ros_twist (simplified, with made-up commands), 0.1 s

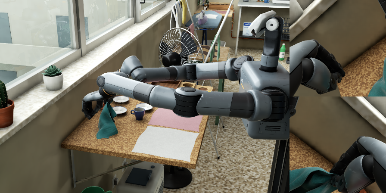R 735 -166 128, 12 1 -99, 98 -15 12, 0, tips 15 35 122, 24 49 125, 6 55 125, -13 47 121. L 767 -16 129, 12 -6 -99, -96 25 -13, 0, tips 16 -50 119, 24 -54 125, 6 -52 123, -13 -49 121. Base. Camera 448 1346 794, 6 -92 -39, -100 -7 0

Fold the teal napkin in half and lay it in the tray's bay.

right_twist: {linear: {x: 0.000, y: 0.000, z: 0.000}, angular: {x: 0.00, y: 0.00, z: 0.00}}
right_gripper: {position: 0.000}
right_thumb: {thumb_x: 0.000, thumb_y: 0.000, thumb_z: 0.000}
right_index: {index_x: 0.000, index_y: 0.000, index_z: 0.000}
right_middle: {middle_x: 0.000, middle_y: 0.000, middle_z: 0.000}
right_ring: {ring_x: 0.000, ring_y: 0.000, ring_z: 0.000}
left_twist: {linear: {x: 0.000, y: 0.000, z: 0.000}, angular: {x: 0.00, y: 0.00, z: 0.00}}
left_gripper: {position: 0.000}
left_thumb: {thumb_x: 0.000, thumb_y: 0.000, thumb_z: 0.000}
left_index: {index_x: 0.000, index_y: 0.000, index_z: 0.000}
left_middle: {middle_x: 0.000, middle_y: 0.000, middle_z: 0.000}
left_ring: {ring_x: 0.000, ring_y: 0.000, ring_z: 0.000}
cmd_vel: {linear: {x: 0.000, y: 0.000}, angular: {z: 0.00}}
